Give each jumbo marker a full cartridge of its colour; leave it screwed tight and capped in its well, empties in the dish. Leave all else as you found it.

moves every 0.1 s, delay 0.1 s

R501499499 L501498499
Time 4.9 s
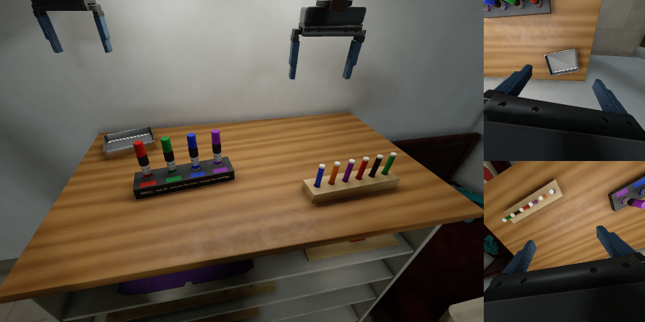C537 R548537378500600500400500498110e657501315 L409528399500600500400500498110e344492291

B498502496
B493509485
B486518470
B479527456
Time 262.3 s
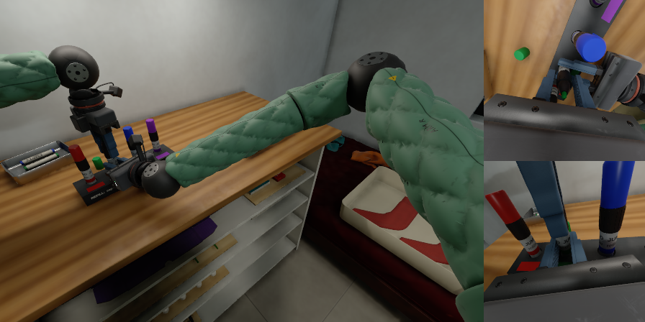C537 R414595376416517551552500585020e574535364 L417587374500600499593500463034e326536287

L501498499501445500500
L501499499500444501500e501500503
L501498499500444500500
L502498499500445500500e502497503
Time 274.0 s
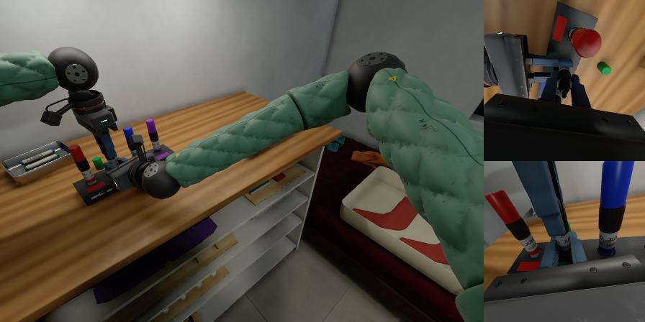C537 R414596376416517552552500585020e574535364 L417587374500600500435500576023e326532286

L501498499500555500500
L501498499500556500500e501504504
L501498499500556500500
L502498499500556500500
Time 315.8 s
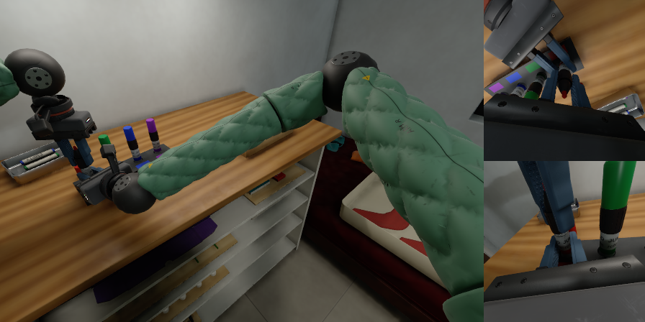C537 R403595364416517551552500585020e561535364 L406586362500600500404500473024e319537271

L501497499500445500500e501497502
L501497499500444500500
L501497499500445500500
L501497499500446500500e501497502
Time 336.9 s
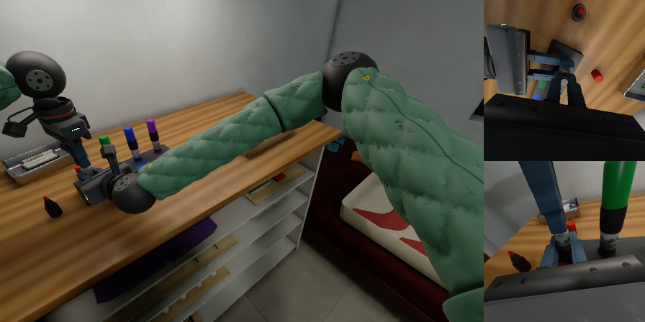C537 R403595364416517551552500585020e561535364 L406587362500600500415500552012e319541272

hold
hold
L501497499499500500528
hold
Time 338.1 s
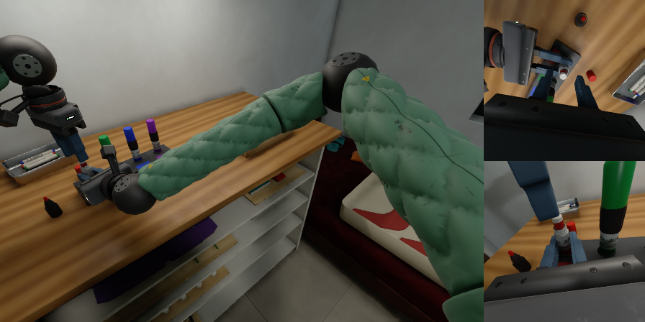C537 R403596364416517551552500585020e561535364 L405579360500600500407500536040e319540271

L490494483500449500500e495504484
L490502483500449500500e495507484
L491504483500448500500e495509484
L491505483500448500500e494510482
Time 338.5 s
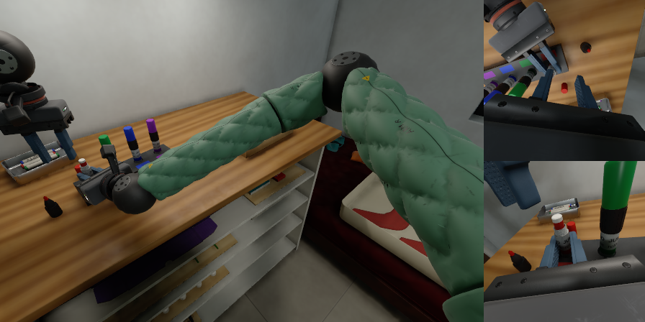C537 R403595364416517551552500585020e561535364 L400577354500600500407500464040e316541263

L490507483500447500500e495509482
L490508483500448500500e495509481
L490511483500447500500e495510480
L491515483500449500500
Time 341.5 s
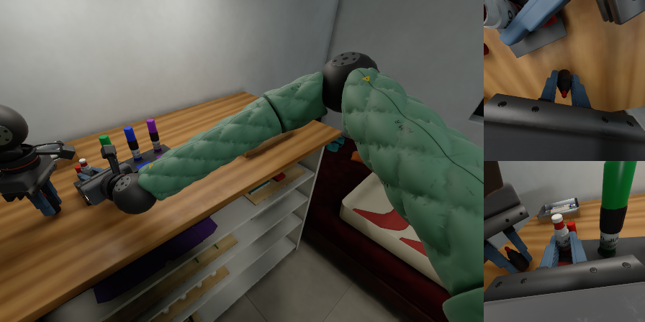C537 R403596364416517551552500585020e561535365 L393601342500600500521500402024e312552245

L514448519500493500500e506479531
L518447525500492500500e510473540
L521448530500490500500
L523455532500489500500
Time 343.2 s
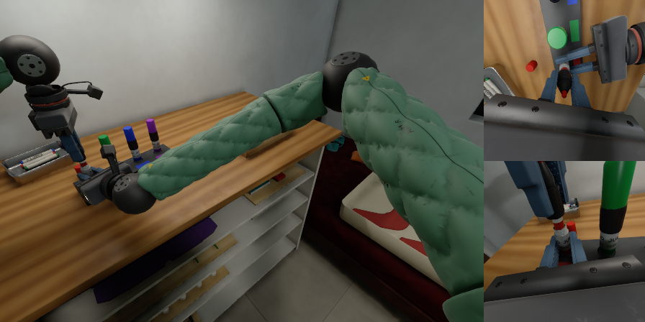C537 R403595364416517551552500585020e561535364 L406582362500600500543500410024e319539272

L501509499
L501507499500502500500
L501504499500511500500
L501500499500524500500
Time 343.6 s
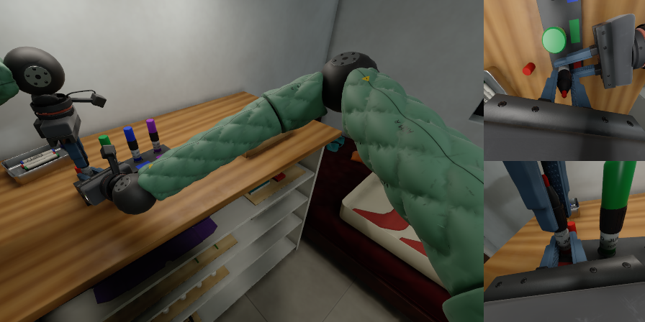C537 R403596364416517551552500585021e561535364 L406586362500600500542500409024e319539272

L501499499500539500500
L501499499500549500500e501502503
L501499499500554500500
L501499499500557500500
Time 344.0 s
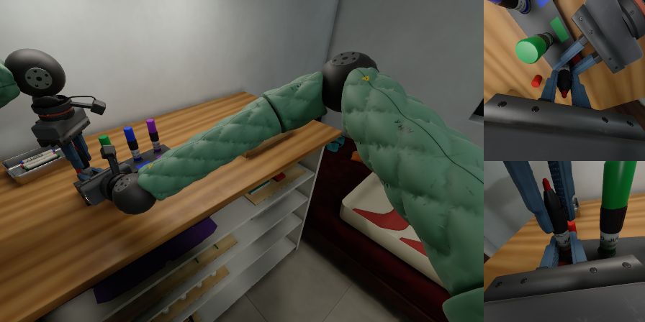C537 R403596364416517551552500585020e561535364 L406586362500600500492500400024e319540272

L501499499500556500500e501503503
L501499499500555500500
L501499499500556500500e501502503
L501499499500556500500
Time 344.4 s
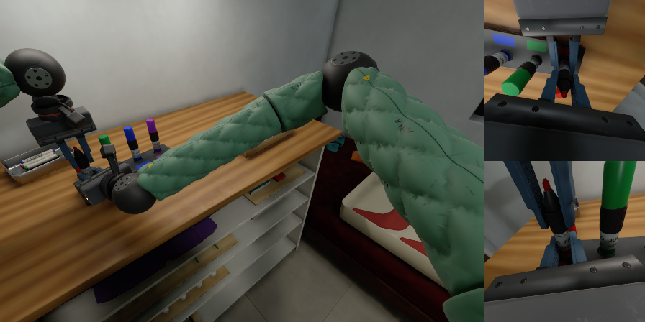C537 R403595364416517551552500585020e561535364 L406586362500600500416500446024e319541272

L501499499500556500500e501502503
L501499499500557500500
L501499499500555500500e501500502
L501499500500557499500
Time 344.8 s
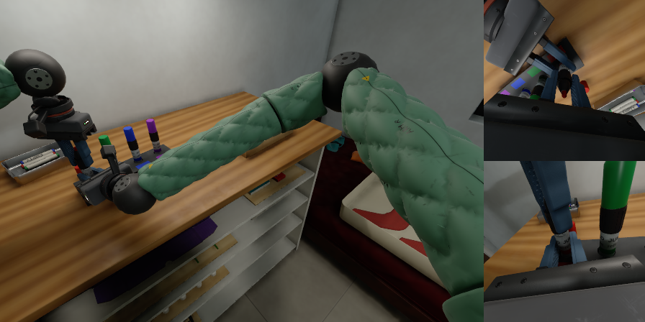C537 R403596364416517551552500585020e561535364 L406586362499600500401500514024e319541272

L501499499500556499500
L502499499500555500500
L502499499500556500500e501501503
L502499499500557500500
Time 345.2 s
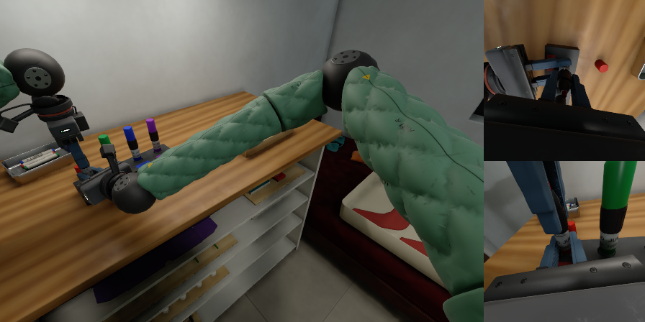C537 R403595364416517551552500585020e561535364 L406586362499600500452500588024e319542272

L502499499500555499500
L501499499500556499500e501501502
L501499499500557499500
L502499499500556500500
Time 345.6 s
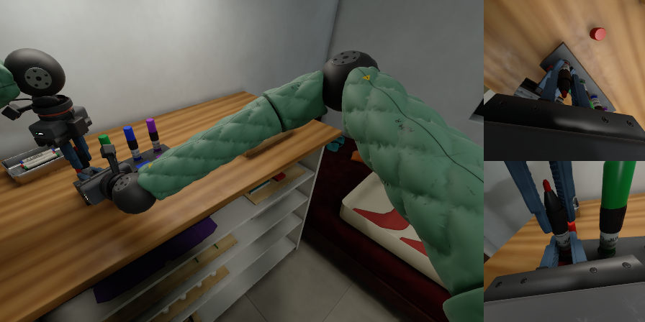C537 R403595364416518551552500585020e561535364 L406586362500600500521500598024e319542272

L502499499500555500500
L502499499500555500500e501502503
L501499499500556499500
L501499499500557500500
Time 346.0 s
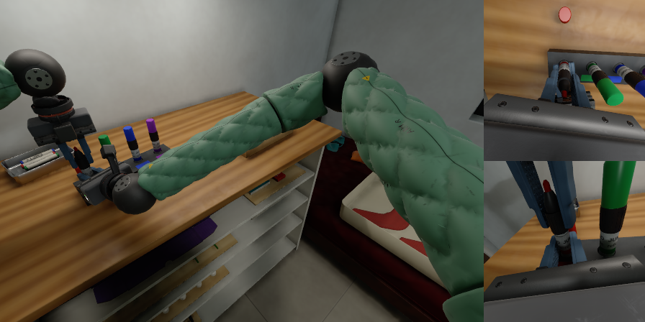C537 R403595364416517551552500585020e561535364 L406586362500600500586500552024e319543272

L501499499500556500500e501503503
L501499499500556500500
L501499499500555500500e500501501
L501499499500540500500
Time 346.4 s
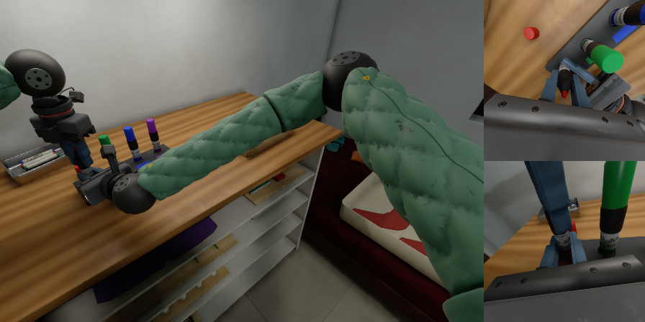C537 R403595364416517551552500585020e561535364 L406586362500600500596500472024e319544272

L501499499500518500500
R501498499500500500500
hold
L501499499500499500510
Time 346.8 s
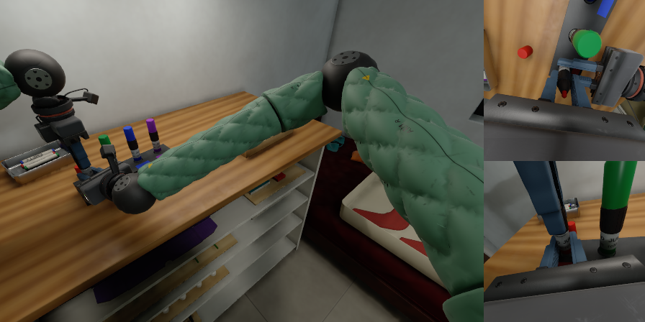C537 R403595364416518551552500585020e561535364 L406586362500600500580500440024e319544272

L501499499500498500500
L501499499500496500500
L501498499500481500500
L501497499500460500500
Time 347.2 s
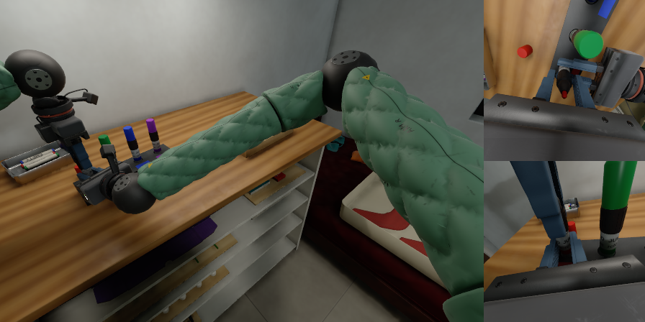C537 R403595364416518551552500585020e561535364 L406587362500600500581500442034e319544272

L501498499500448500500e501498502
L501498499500446500500
L501498499500444500500
L501498499500445500500e501498502
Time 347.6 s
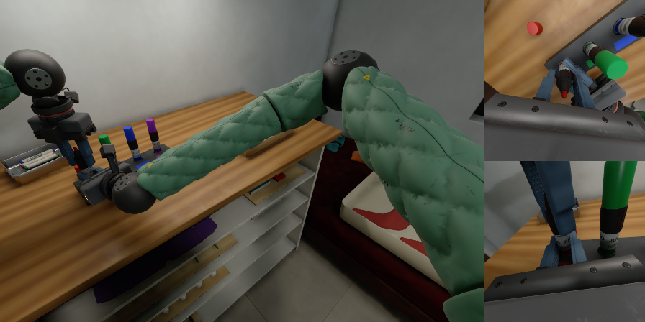C537 R403595364416518551552500585020e561534364 L406586362500600500599500515034e319543272

L501498499500444500500
L501498499500444500500
L501499499500445500500
L501499499500444500500e501497502
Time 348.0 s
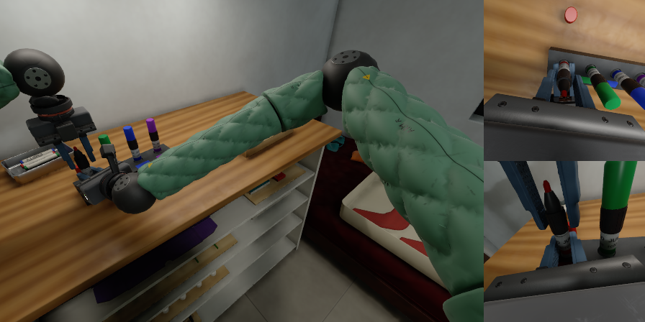C537 R403595364416518551552500585020e561534364 L406586362500600500557500582034e319543272

L501498499500444500500
L501497499500444500500
L501498499499444500500
L501498499499443500500e501499503
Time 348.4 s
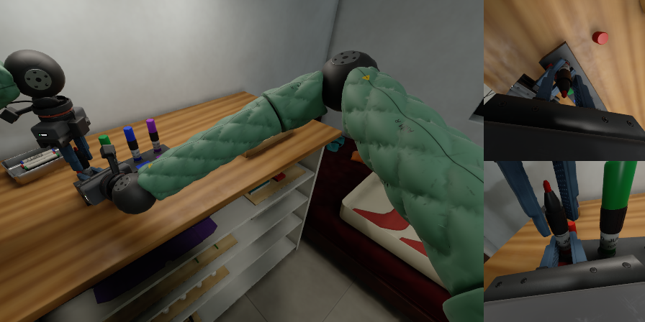C537 R403595364416518551552500585020e561535364 L406587362500600500479500598034e319542272

L501499499500444500500
L501498499500445501500
L501498499500444500500e501498502
L501498499500444500500
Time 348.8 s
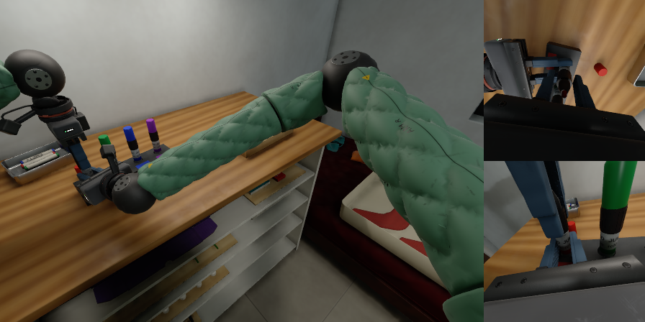C537 R403595364416518551552500585020e561535364 L406586362500600500414500552034e319541272

L501498499500444500500
L501499499500444500500
L501499499500444500500e501498502
L501498499500445500500
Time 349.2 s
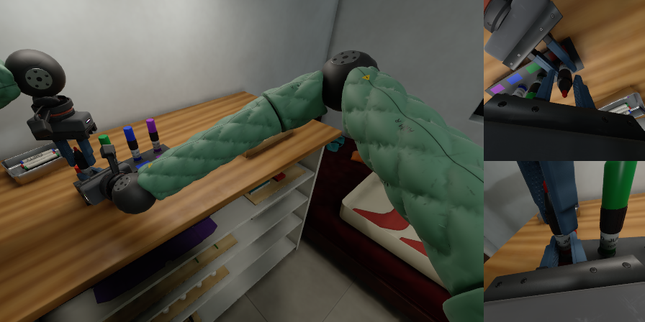C537 R403595364416518551552500585020e561535364 L406587362500600500404500473034e319541272

L501497499500444500500
L501498499500444500500e501499502
L501499499500444500500
L501498499500445500500
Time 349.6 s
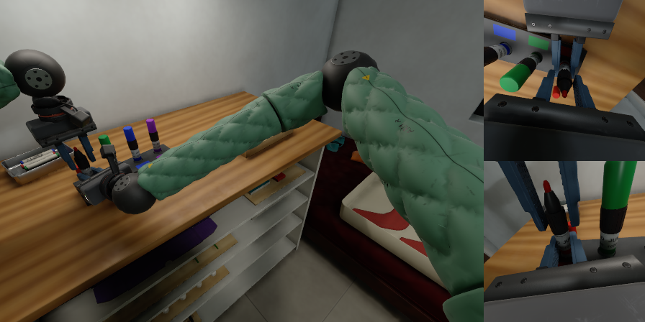C537 R403595364416518551552500585020e561535364 L406586362500600500454500411034e319540272

L501498499500445500500e501498502
L501498499500445501500
L501498499500450501500
L501498499500469500500
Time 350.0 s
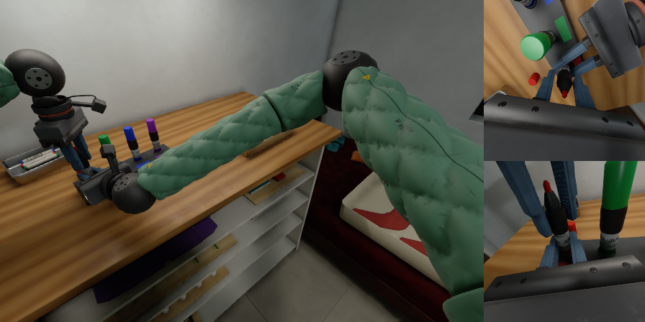C537 R403595364416518551552500585020e561535364 L406586362500600499532500405034e319539272

hold
L501499499501498500500
hold
L501498499
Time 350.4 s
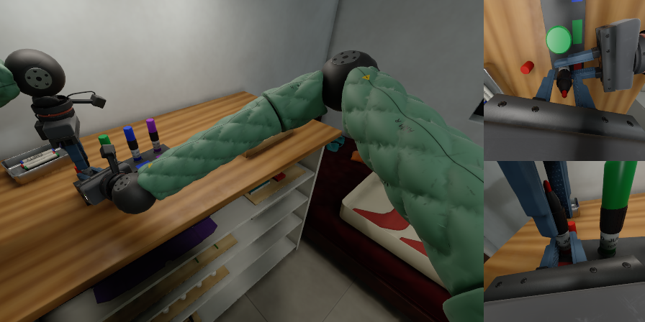C537 R403595364416518551552500585020e561535364 L406587362500600500549500413034e319539271

hold
L501498499500500500466
L501498499500502500500
L501498500500504500500
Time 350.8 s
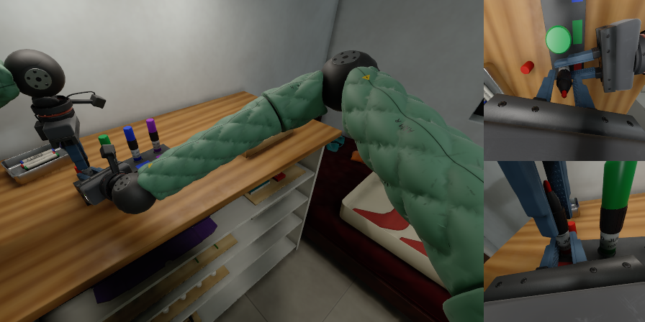C537 R403595364416517551552500585020e561535364 L406586362500600500548500412024e319539271

L501499500500518500500
L501499499500538500500e501498502
L501498499500552500500
L501498499500556500500
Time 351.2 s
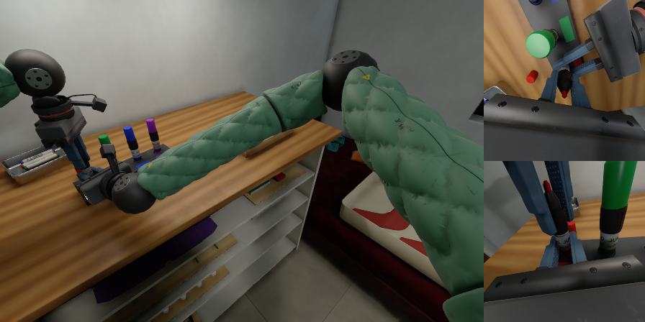C537 R403595364416518551552500585020e561534364 L406586362500600500501500400023e319539271

L501499499500556500500
L501499500500556500500e501503504
L501498499501556500500
L501498499501558500500e501501502
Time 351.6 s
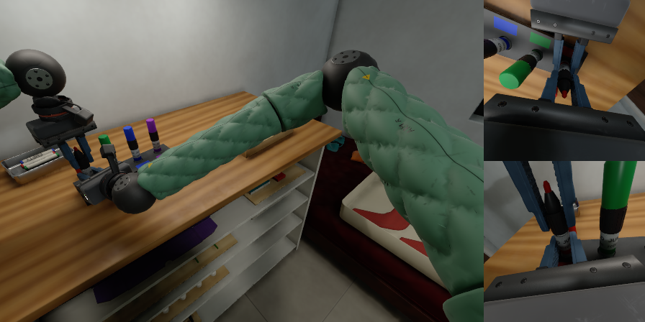C537 R403595364416518551552500585020e561534364 L406587362500600499435499424023e319540272

L501498499500557500500
L501498500500556500500
L501499500500556500500e501501503
L501499500500557500500
